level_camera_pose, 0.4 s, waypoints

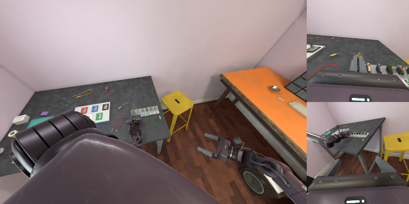R 295 619 192, -75 39 53, 64 22 74, 110. L -168 699 467, -21 13 97, 98 0 22, 4. Base. Camera 1537, 0 78 62, 100 0 0
R574655298425539553564522574110 L458675367479513597598500522004 B500500500

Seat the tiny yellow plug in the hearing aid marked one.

L458676366479513597598500522000
